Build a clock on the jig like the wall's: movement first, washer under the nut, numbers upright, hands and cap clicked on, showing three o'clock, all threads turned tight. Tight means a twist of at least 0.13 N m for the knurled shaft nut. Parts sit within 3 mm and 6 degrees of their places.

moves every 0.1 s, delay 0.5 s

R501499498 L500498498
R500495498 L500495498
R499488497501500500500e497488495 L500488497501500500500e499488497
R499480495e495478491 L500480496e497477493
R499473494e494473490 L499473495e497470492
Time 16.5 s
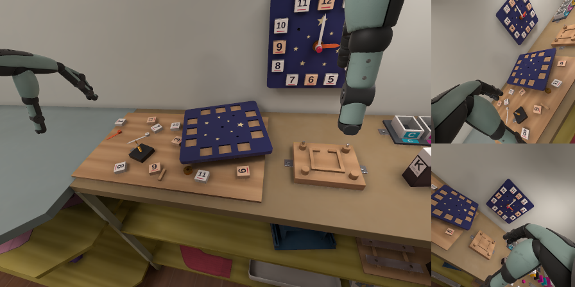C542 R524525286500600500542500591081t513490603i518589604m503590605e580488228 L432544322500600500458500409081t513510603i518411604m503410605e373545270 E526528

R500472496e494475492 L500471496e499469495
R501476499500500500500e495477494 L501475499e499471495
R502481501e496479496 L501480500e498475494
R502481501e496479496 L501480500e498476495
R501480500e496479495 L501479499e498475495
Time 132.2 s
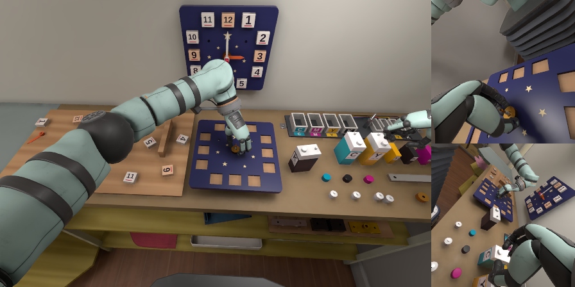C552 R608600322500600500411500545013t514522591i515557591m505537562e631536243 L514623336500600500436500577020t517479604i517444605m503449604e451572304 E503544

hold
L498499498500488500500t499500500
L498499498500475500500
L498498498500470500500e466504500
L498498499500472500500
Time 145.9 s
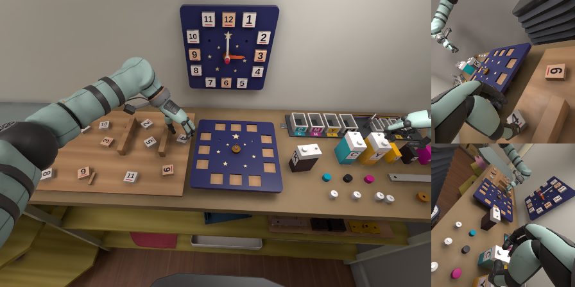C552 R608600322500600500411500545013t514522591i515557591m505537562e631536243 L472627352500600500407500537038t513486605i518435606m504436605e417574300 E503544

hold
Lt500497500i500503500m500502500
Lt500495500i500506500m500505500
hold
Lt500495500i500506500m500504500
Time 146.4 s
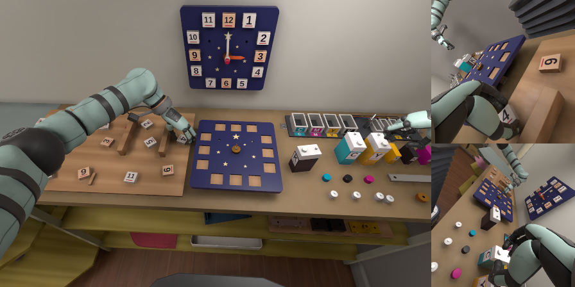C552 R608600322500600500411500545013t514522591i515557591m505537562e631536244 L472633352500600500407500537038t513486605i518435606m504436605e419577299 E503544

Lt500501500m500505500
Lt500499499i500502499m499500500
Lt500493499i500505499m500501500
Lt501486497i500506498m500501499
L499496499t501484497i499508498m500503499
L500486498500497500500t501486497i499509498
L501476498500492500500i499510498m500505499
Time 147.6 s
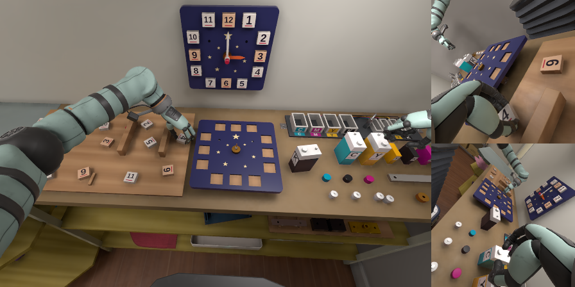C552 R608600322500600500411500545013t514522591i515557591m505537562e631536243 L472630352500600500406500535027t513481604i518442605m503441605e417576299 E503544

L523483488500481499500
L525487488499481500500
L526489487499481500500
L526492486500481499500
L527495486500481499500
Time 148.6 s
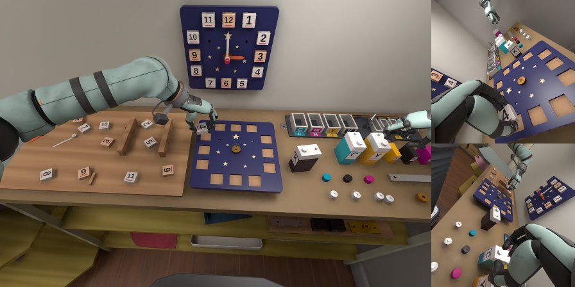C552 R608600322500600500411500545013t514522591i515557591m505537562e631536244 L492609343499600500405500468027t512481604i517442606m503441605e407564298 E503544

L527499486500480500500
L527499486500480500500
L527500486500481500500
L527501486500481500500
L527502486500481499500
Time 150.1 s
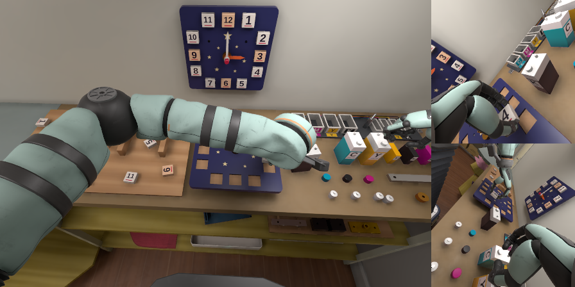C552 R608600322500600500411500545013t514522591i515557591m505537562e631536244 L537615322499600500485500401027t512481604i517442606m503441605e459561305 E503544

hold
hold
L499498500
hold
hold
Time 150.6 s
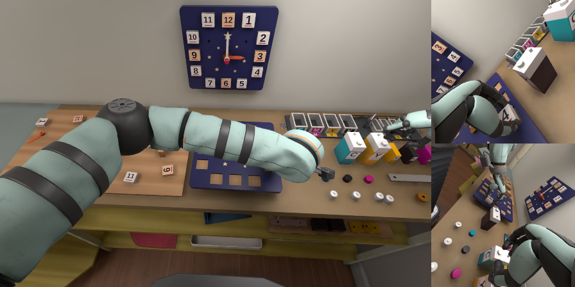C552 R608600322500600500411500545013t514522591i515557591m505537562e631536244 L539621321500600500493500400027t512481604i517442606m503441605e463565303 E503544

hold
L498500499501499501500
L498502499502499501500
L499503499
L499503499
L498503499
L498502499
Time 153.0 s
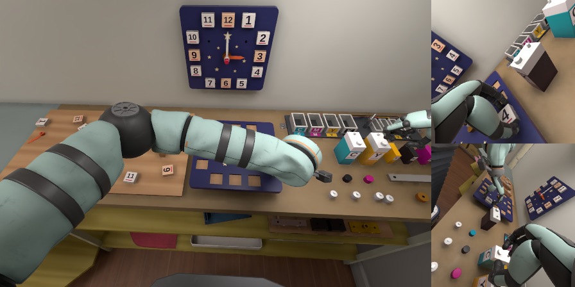C552 R608600322500600500411500545013t514522591i515557591m505537562e631536244 L538623322499600502493502400038t512486605i518436606m503436605e463566303 E503544

L467477510500498500500
L455488515
L449497517500498500500
L447499517500497500500
L447499517500497500500
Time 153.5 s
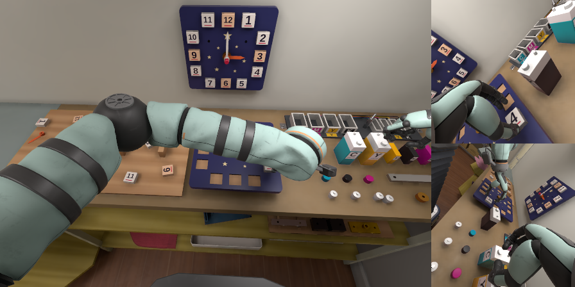C552 R608600322500600500411500545013t514522591i515557591m505537562e631536244 L537616322499600502494502400038t512486605i518435606m503435605e462561304 E503544

L448499517499497500500
L448498517
L447498517500498501500
L447499517500497501500
L447499518500497500500
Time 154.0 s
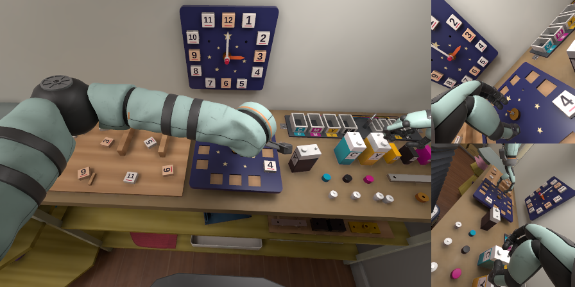C552 R608600322500600500411500545013t514522591i515557591m505537562e631536244 L514611330499600502498502400038t512486605i518436606m503435605e439557307 E503544

L448499517500498500500
L448499517500498500500
L447499517500497500500
L447498517500497500500
L448498517500498500500
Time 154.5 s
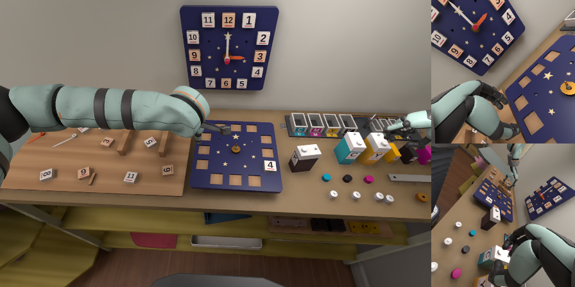C552 R608600322500600500411500545013t514522591i515557591m505537562e631536244 L485611340499600501502501400038t512486605i518436606m503435605e413556302 E503544

L448498518500498500500
L447499517500497500500
L448499517500497500500e486493486
L448499517500498500500
L448498518501498500500
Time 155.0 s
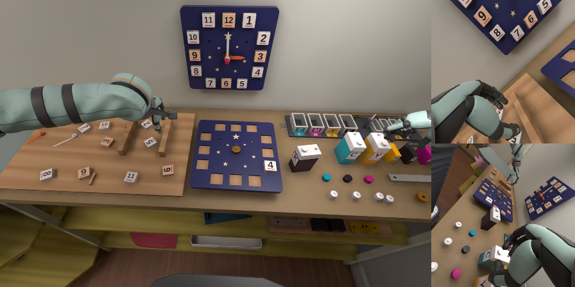C552 R608600322500600500411500545013t514522591i515557591m505537562e631536244 L457611350500600501507501400038t512486605i518436606m503435605e393555290 E503544

L448498517500497500500
L449498516500497500500
L457506514
L472520509501499501500
L486528504
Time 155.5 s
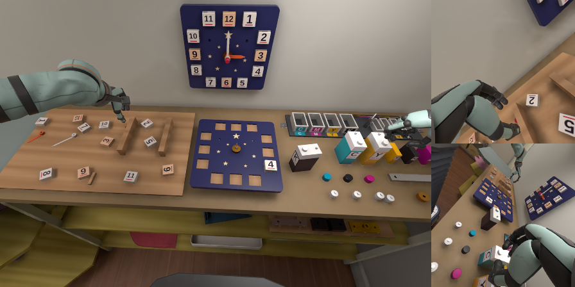C552 R608600322500600500411500545013t514522591i515557591m505537562e631536243 L428610360500600500511500401038t512486605i518436606m503435605e383551280 E503544

L495527501500499500500
L499519499
L501508498
hold
hold
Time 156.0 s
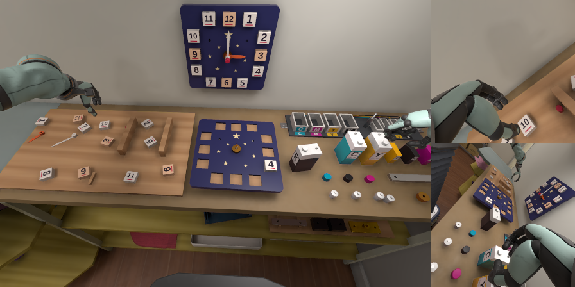C552 R608600322500600501411500545013t514522591i515557591m505537562e632536244 L404614369500600500515500401038t512486605i518436606m503435605e381553278 E503544

hold
hold
hold
hold
L501498499
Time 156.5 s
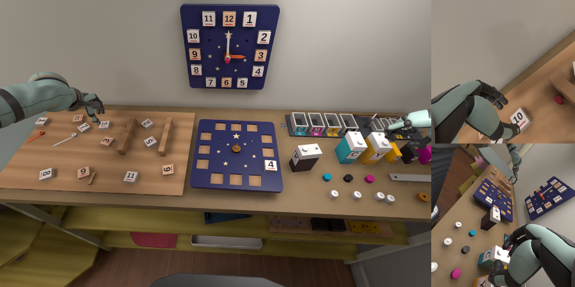C552 R608600322500600500411500545013t514522591i515557591m505537562e631536243 L403623369500600500516500401038t512486605i518436606m503435605e382557279 E503544

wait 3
L499510499
L498520499
L499520500
L499514500
L500507499
hold
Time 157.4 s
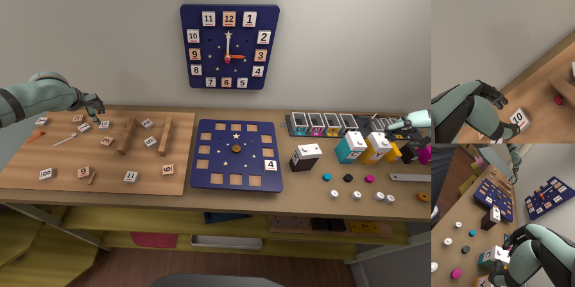C552 R608600322500600500411500545013t514522591i515557591m505537562e631536243 L403623369500600500516500401038t512486605i518436606m503435605e382557279 E503544

hold
hold
Lt500497500i500505500m500503500
Lt500495500i500507500m500505500
Lt500495500m500505500
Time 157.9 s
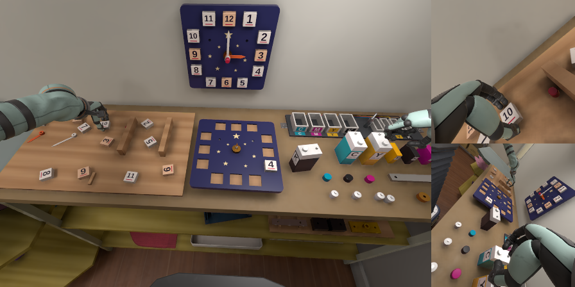C552 R608600322500600500411500545013t514522591i515557591m505537562e632536243 L403632369500600500516500401038t512486605i518436606m503435605e384562280 E503544

Lt500495500i500507500m500505500
Lt500501500i500502500m500505500
Li500502499m500506500
Lt501495499i500505498m500501499
Lt501487498i500508498m500500499
Lt501482496i500510498m500501499
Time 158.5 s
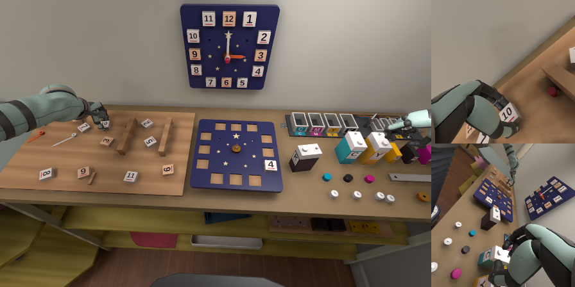C552 R608600322500600500411500545013t514522591i515557591m505537562e632536243 L403632369500600500516500401030t512483605i518441606m503439605e384562280 E503544

Lm500503499
L500496498i499511497
L501487498m500505498
L505476498500501500500t502486497e498486499
L518470495500502500500e499483501
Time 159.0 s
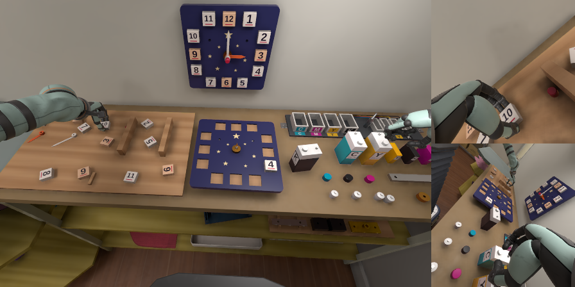C552 R608600322500600500411500545013t514522591i515557591m505537562e631536243 L403632369500600500516500401028t513484605i518444605m503442605e384562280 E503544

L532470492500503500500
L544478490500504500500
L550486489500504500500
L551492488500503500500
L552496488500503500500
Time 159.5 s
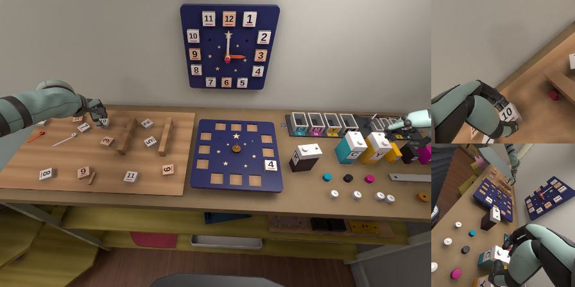C552 R608600322500600500411500545013t514522591i515557591m505537562e632536243 L404627369500600500515500401027t512482604i517443606m503442605e383559279 E503544

L552498488500504500500
L551498488500504499500e519503518
L551498488500504499500
L552499487499504500500
L552499487499503500500
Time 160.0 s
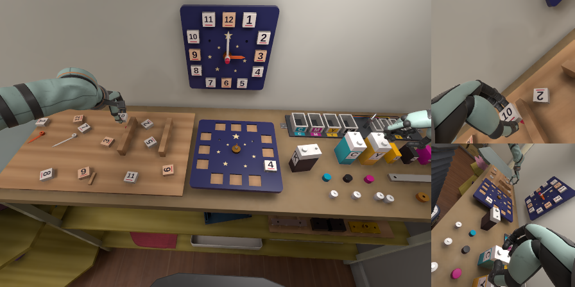C552 R608600322500600500411500545013t514522591i515557591m505537562e631536244 L427617364500600500509500400027t513482605i517443606m503442605e385556283 E503544

L552499488500503499500
L551499488500504499500
L549498488500504500500
L545499489500503500500
L539499491500503499500
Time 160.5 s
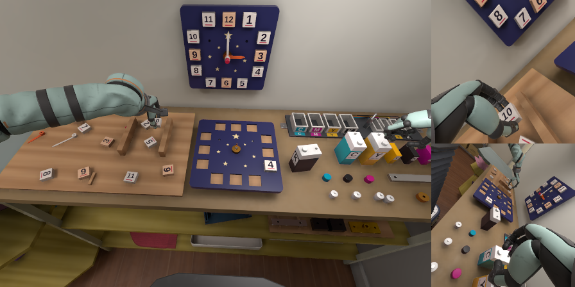C552 R608600322500600500411500545013t514522591i515557591m505537562e631536244 L456617358500600500502500400027t513482605i517443606m503442605e396558292 E503544

L527504493
L515508495
L506506497500501500500
hold
hold
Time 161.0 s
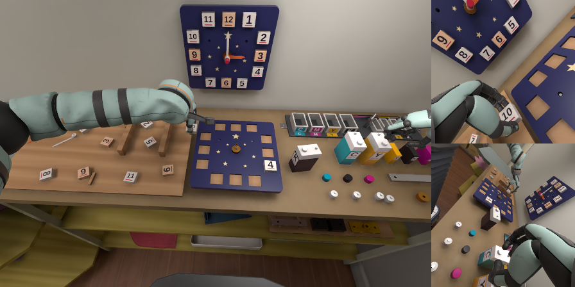C552 R608600322500600500411500545013t514522591i515557591m505537562e631536243 L484617352500600500496500400027t513482605i517443606m503442605e413562301 E503544

hold
hold
hold
hold
L498499499
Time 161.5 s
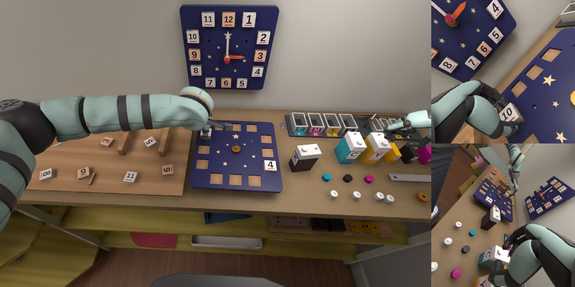C552 R608600322500600500411500545013t514522591i515557591m505537562e631536243 L493620350500600500493500400027t513482605i517443606m503442605e420565303 E503544

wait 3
L498500499501499498500t500485497m501504499
L498502500502499496500
L498503500e498501499
L498502499
L498502499
L499503499
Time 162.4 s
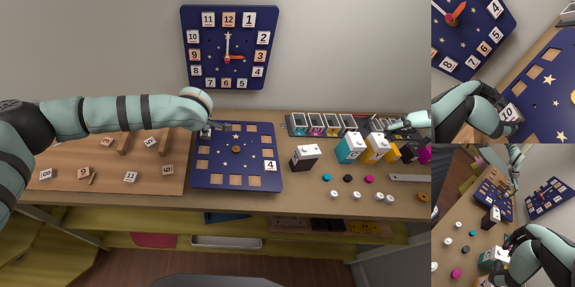C552 R608600322500600500411500545013t514522591i515557591m505537562e631536243 L492620350500600500493500400027t513482605i517443606m503442605e420565303 E503544

hold
L499499499t503485496
hold
hold
L499494499
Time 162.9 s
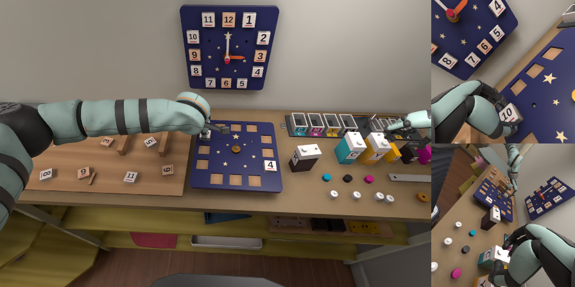C552 R608600322500600500411500545013t514522591i515557591m505537562e631536244 L492623350503600501494501400027t511482605i517443606m504442605e418566302 E503544

L499491499
hold
L499496499
hold
hold
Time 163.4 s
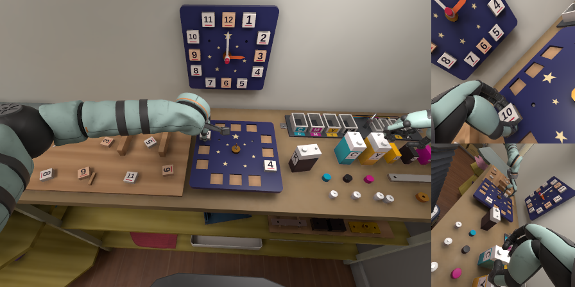C552 R608600322500600500411500545013t514522591i515557591m505537562e631536244 L492623350503600501494501400027t512482604i517443606m504442605e419566302 E503544

L499499499500498498500
L499500499500497497500
L499501499
L499502498
L499503498
